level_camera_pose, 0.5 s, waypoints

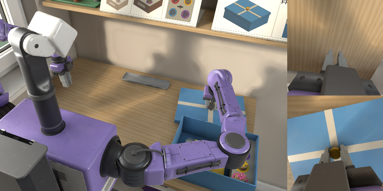R 323 791 887, 8 94 33, 97 0 -23, 31. L -351 729 964, 8 100 -3, -36 1 -93, 16. Base. Camera 841, 1 64 77, 100 -1 0
R581698472508594533597500477031 L412682491508600497464501407016 B500500500

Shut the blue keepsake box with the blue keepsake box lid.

R580673462513594532593500463021
